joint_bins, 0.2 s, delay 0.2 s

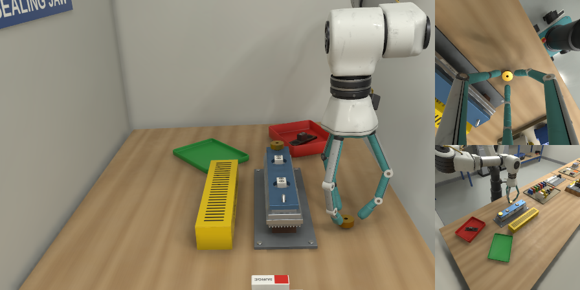R joints 79 48 -101 135 71 -83 -26, 401 -123 28, 0 0 -100, -43 90 0, 37, tips 0 -25 199, 21 13 200, -22 13 200. Torso joints 412. Base. Camera 508 583 429, 13 -92 -36, -99 -12 -7

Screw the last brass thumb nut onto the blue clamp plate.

127 128 128 128 127 128 128 54 128 128 128 128 128 128 128 128 128 128 128 128 128
